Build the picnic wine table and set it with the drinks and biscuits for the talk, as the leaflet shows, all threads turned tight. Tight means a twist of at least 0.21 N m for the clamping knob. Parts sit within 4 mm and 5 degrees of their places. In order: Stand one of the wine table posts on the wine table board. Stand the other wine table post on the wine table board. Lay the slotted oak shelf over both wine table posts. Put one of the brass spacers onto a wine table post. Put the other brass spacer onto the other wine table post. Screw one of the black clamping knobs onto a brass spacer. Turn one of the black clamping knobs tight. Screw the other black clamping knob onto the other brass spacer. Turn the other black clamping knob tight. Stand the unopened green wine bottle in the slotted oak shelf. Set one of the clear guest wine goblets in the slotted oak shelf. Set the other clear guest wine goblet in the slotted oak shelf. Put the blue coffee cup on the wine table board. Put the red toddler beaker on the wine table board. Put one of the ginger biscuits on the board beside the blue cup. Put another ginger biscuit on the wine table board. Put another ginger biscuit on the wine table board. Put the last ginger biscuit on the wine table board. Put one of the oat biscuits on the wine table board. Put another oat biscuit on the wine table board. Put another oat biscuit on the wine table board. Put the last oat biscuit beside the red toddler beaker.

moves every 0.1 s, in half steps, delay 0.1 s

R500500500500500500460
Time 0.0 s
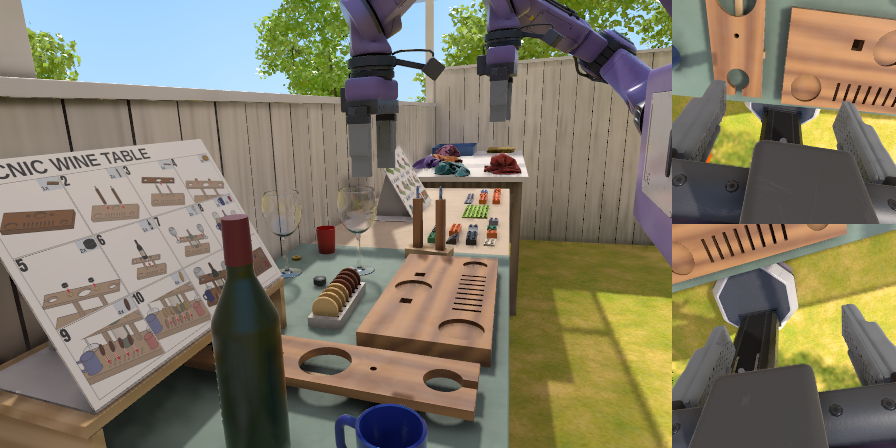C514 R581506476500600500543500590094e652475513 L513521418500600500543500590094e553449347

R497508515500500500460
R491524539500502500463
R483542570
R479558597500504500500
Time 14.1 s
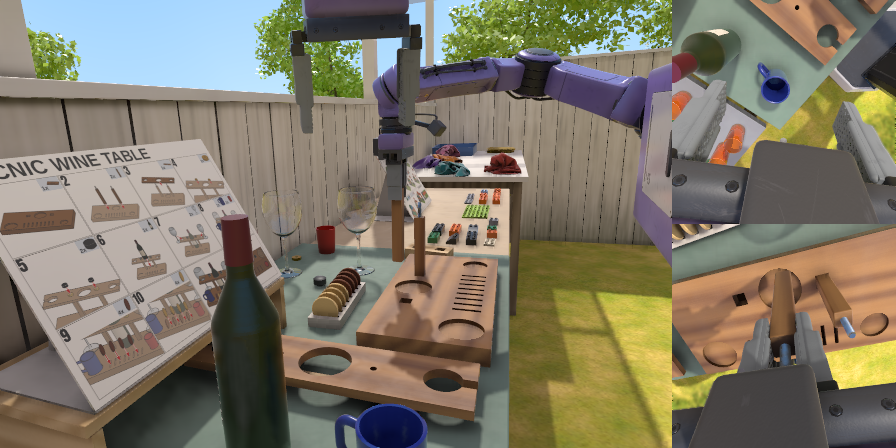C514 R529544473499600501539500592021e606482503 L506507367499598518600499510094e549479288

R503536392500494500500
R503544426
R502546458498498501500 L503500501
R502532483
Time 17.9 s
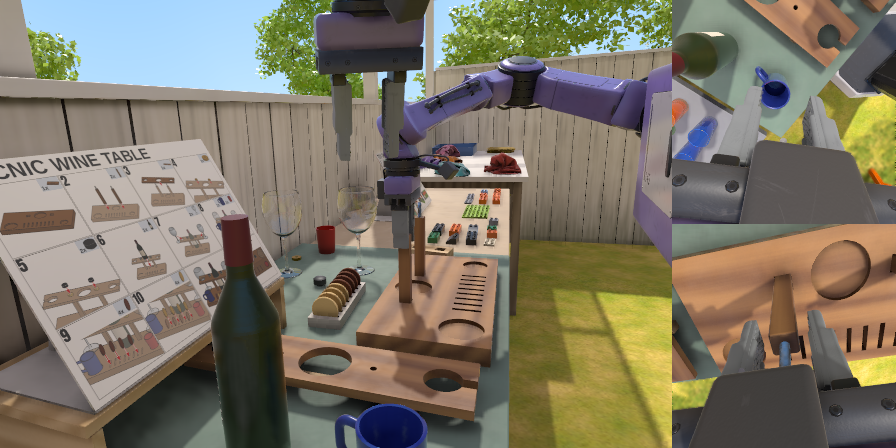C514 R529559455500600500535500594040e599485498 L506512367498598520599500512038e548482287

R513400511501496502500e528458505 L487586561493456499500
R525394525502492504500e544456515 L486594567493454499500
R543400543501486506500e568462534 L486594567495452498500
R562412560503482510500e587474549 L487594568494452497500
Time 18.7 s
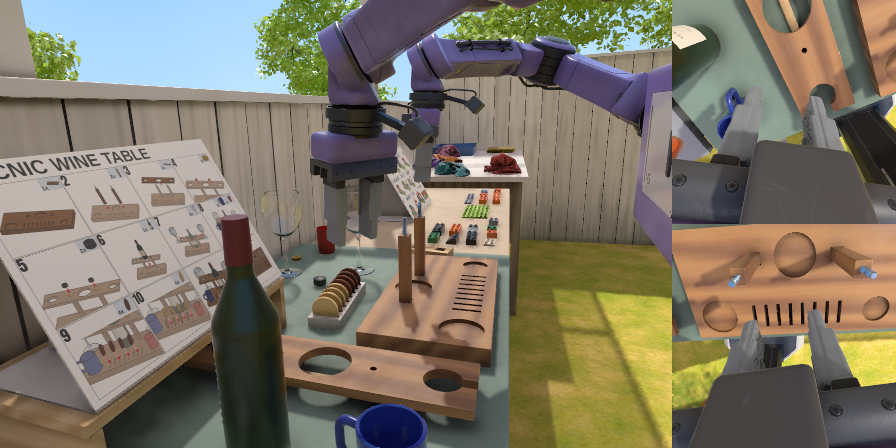C514 R543530469491600502521500598040e624477511 L502542388494599509580500560038e536474309

R580442591503476510500e614526539 L487588568494454494500
R580442591502476508500e610532532 L488588567494454494500
R579442589502476508500e606536525 L488588566494452494500
R579442589500478509500e600540517 L489588565496452493500
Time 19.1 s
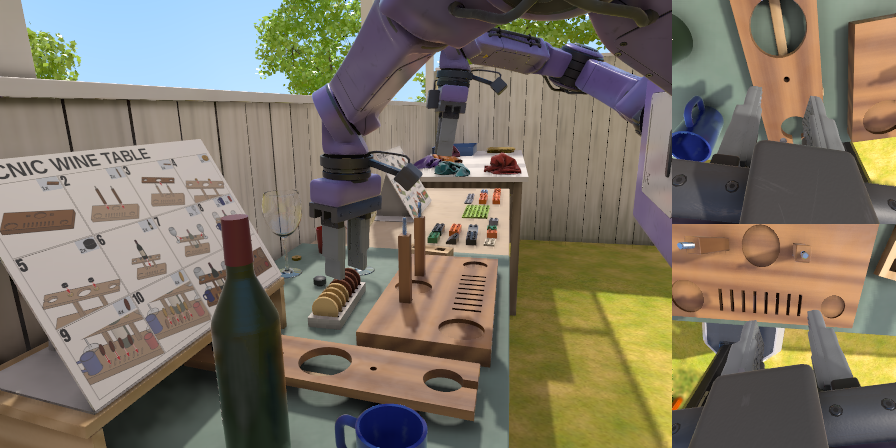C514 R555521483485599501509500600040e639481516 L500555398496600504563500577038e531474322

R572448579499478507500e585538511 L490580558497456495500
R558458566500482504500e565534506 L491568548498464496500
R541470546501488502500 L496548534499476498500
L496528518
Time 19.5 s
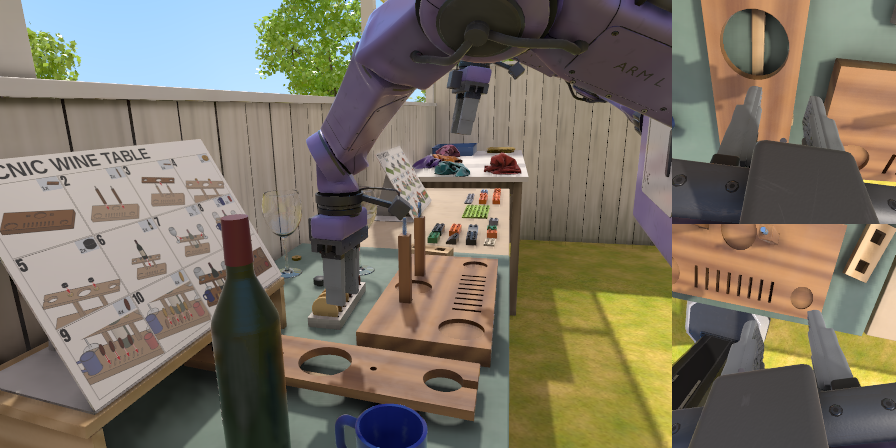C514 R568511497480598499496500600040e655488518 L498570409499600500540501592038e527480340

L497510506502494499500
R503498501 L498502501
R502500499500500500500
hold
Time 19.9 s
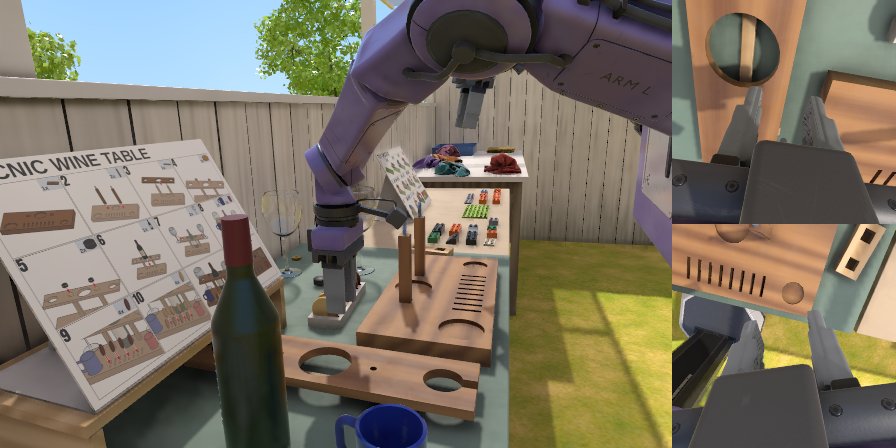C514 R570510499480598499494500600040e656489518 L498572411500600500536500593038e527480341

hold
L495522503
L488548504
L485578506
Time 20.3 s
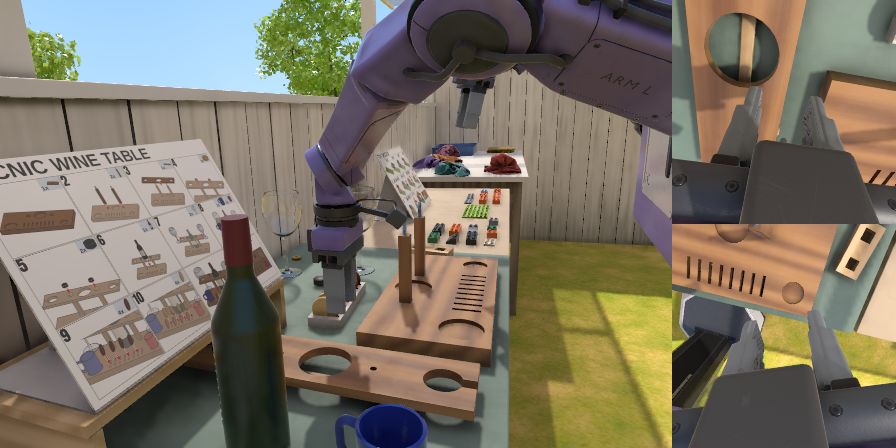C514 R570510499480598499494500600040e656489518 L498574411500600500536500593038e526482342

R498500501 L485594506e483558527
L491590505500502500500
L496576502
L498558501
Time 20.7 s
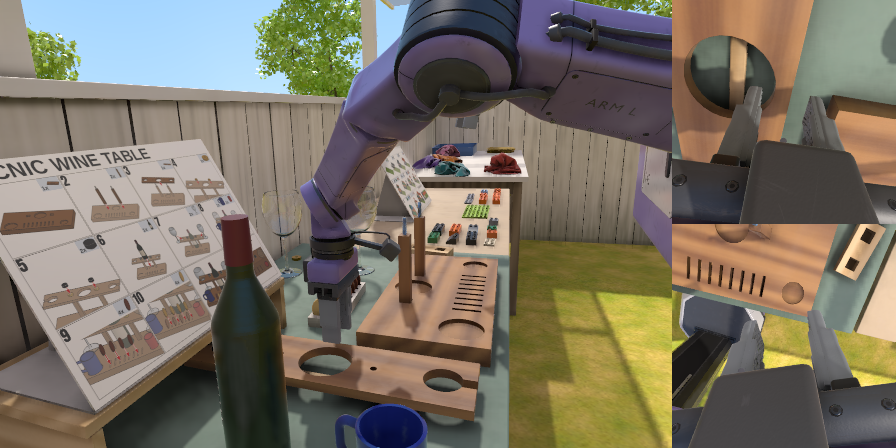C514 R570510500480598499494500600040e656489518 L495588412500600500537500593038e524491346

L500544500
L500528500
hold
hold
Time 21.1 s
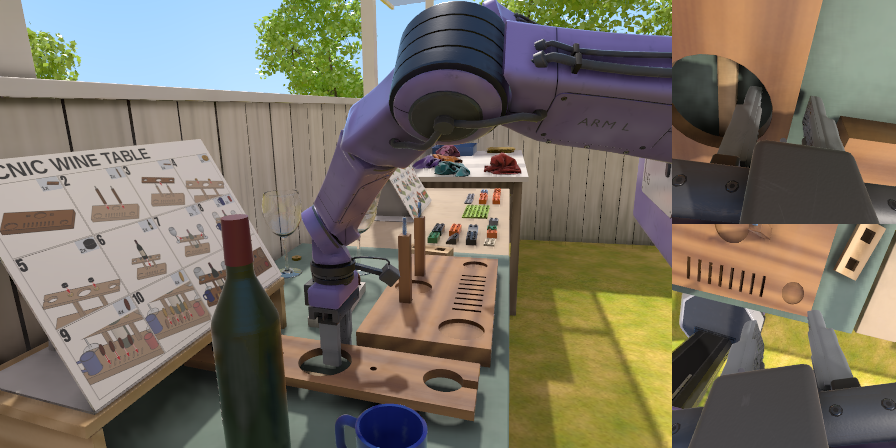C514 R570510499480598499494500600040e656489518 L495596412500600500537500593038e523494348

hold
hold
L500500500500500500462
hold
hold
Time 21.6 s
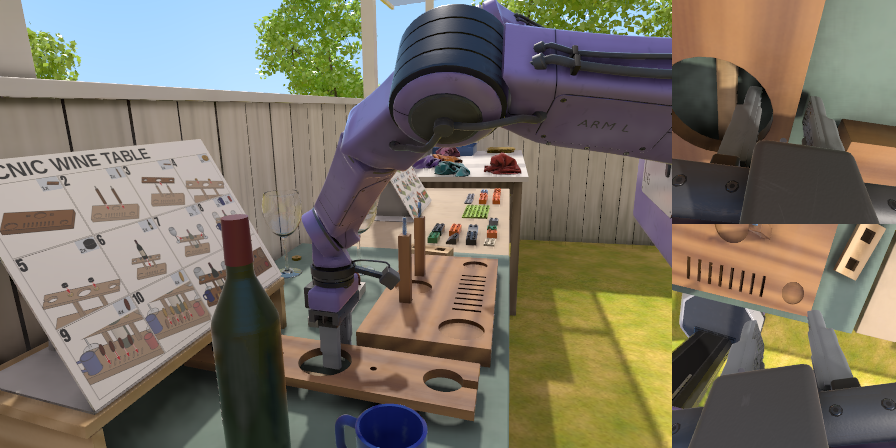C514 R570510499480598499494500600040e656489518 L495596412500600500537500593016e523494348

hold
R506498508500502500500
R519498522500506500500
R536496542500512500500 L505492497
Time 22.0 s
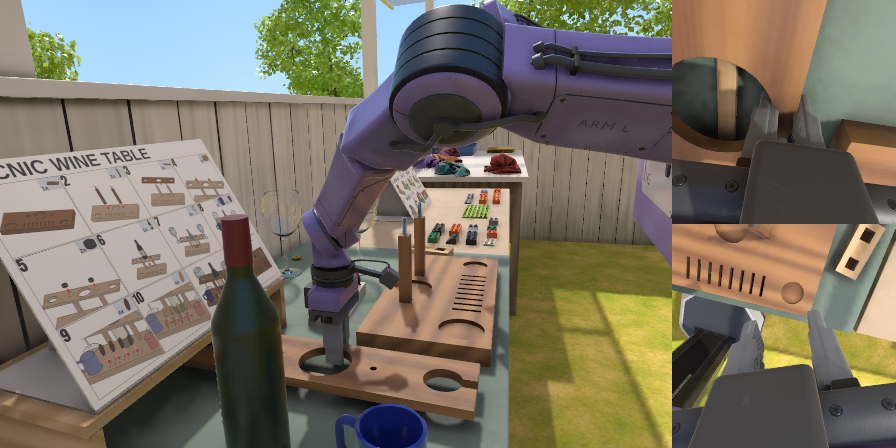C514 R571510501480598499495500600040e657489518 L495596412500600500537500593015e523494348

R553494560499518503500 L515476494
R564494572499522503500 L537466485e505464475
R567498575501526502500 L564468475e508454468
R563502566502526499500 L592474464e511450465
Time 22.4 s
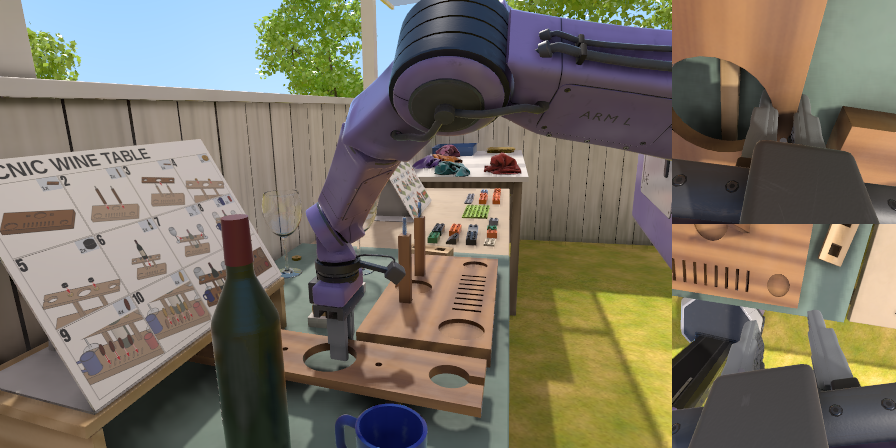C514 R578509510478598500505501600040e663494518 L499593411500600501537499593015e524491346

R551506552501522497500 L609480458e514448467
R535504536501516497500 L610476459497502499500e517448468
R519502519 L601464469497506499500
L587444490497516499500
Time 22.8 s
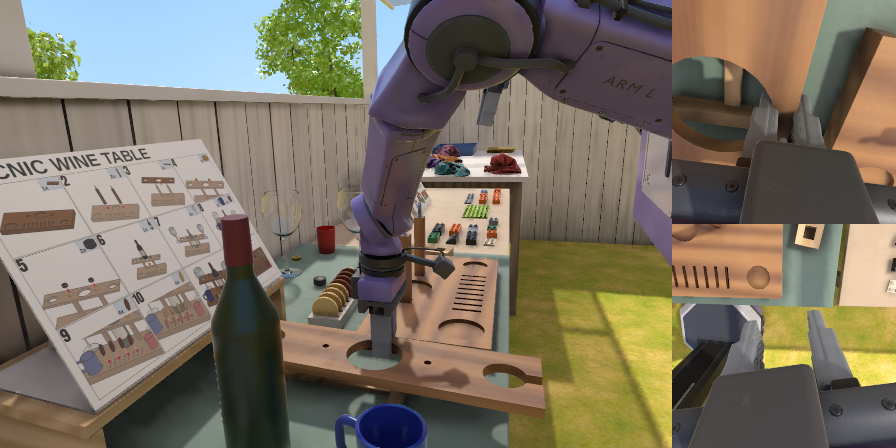C514 R587510519479598503518500598040e670500517 L518588404499600501538500593015e527480339

L572424516497530499500
L557414540497540499500e519462506
L544410553497546499500e515472515
L533410562500546500500
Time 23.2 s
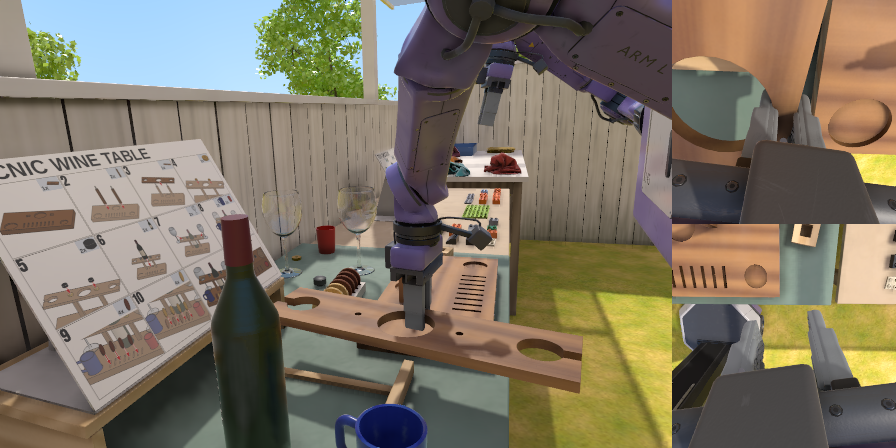C514 R587510519480598504518500598040e670500517 L528577407500600500552500585015e530474338

R500500500 L526410565500546500500
L520412567500546500500
L514412569500546500500e511486533
L510412570500548500500e508492536
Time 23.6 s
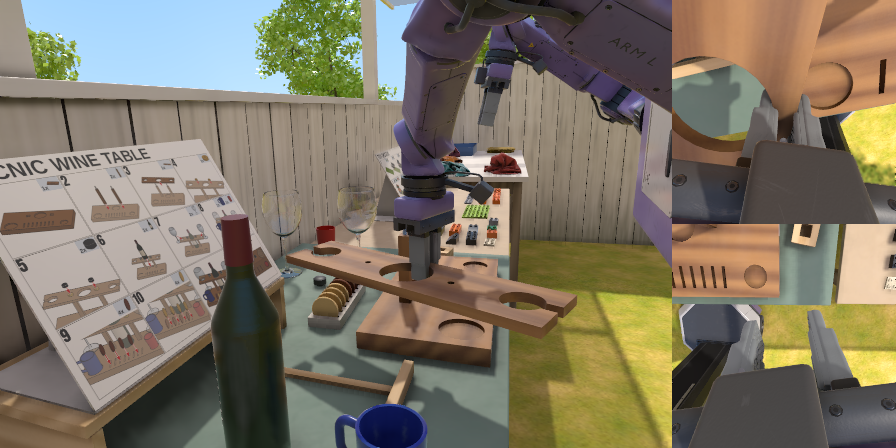C514 R587510519480598504518500598040e670500517 L532561419501600500576500565015e532470343

L506414571501546502500e509494538
L506422571501546502500
L509432572501546502500
L515446574501546502500
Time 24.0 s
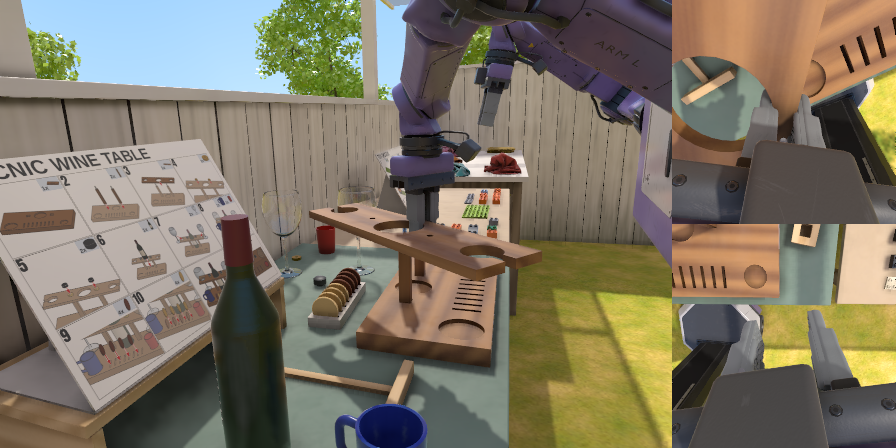C514 R587510519480598504518500598040e670500517 L533549430501600499589500545015e533469348

L518458576501546502500
L523472576501546502500e510518565
L527482576500546500500
L530490577501546502500
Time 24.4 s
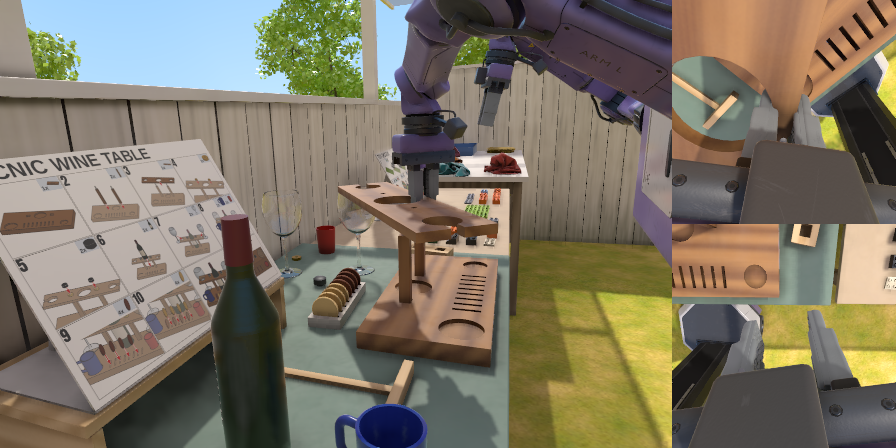C514 R587510519480598504518500598040e670500517 L536542442501600499598500518015e535471359

L533496578503546501500
L535502579503546501500
L534506577501546502500e525538573
L533512575501544502500
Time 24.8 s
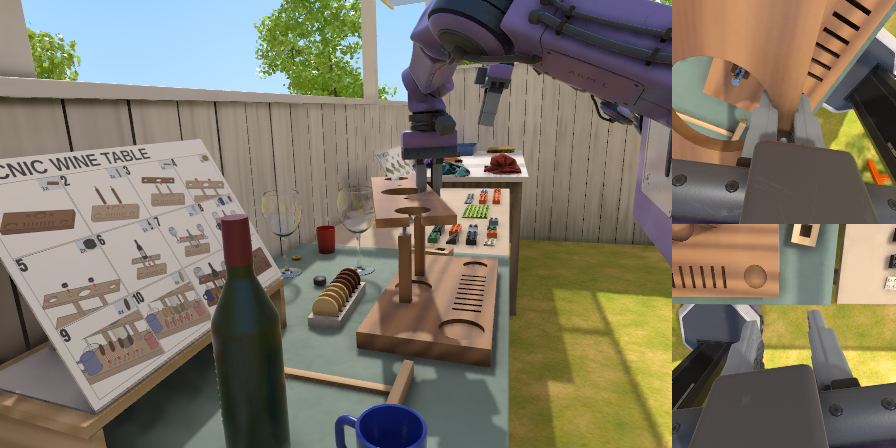C514 R587510519480598504518500598040e670500517 L542542457501600499599499487015e539477374

L531516570501540502500
L526522557501532502500
L515530537501520502500
L508530519501510502500
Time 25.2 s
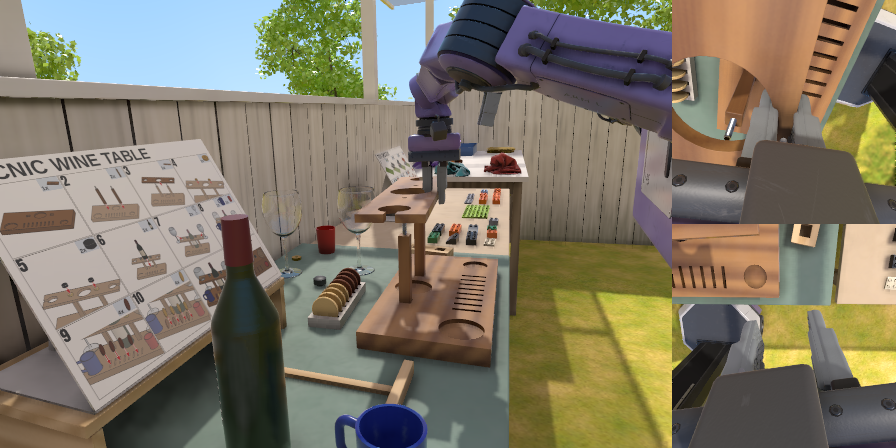C514 R587510519480598504518500598040e670500517 L547546468501600499594499466015e544483384

L501520506
L500508500
hold
hold
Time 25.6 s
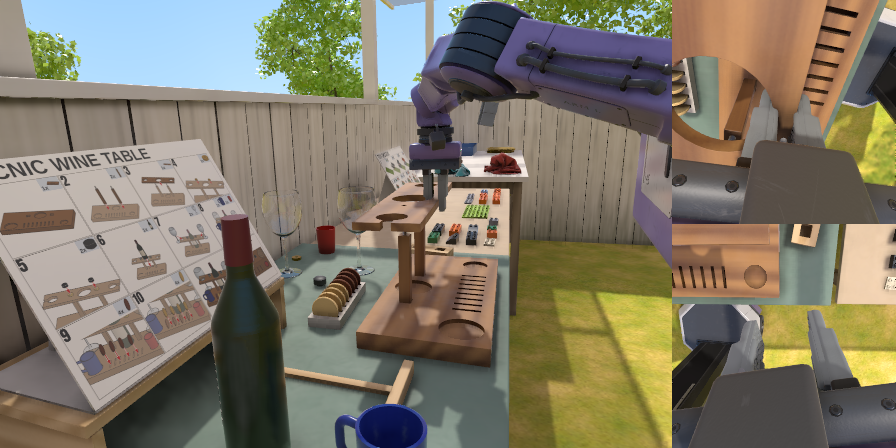C514 R587510519480598504518500598040e670500517 L547549468501600499594499465015e544485385

L500498500501500502500
hold
L499502498
L500506496502502504500
L500510496
